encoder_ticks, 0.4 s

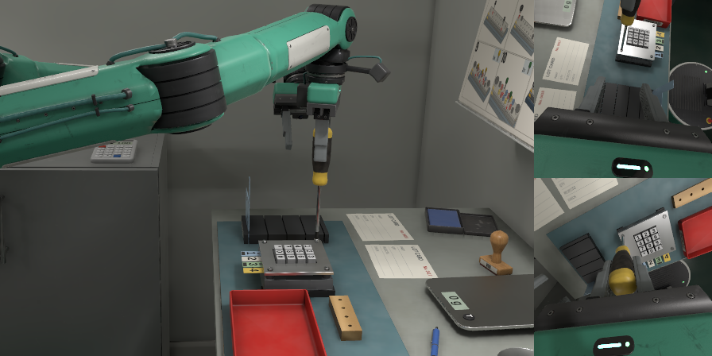R joints 102 -3 -91 51 -80 97 -111, 695 76 219, -1 -1 -100, -25 -97 1, 29. L joints 75 43 -57 77 112 -86 -58, 689 222 196, -1 -70 -71, -100 1 0, 52. Torso joints 490. Base. Camera 485 -1105 559, 10 95 -31, 100 -9 3
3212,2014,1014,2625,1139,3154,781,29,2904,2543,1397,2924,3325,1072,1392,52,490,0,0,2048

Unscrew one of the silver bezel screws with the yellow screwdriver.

3233,2013,985,2618,1179,3141,1178,19,2904,2543,1397,2924,3325,1072,1392,52,490,0,0,2048
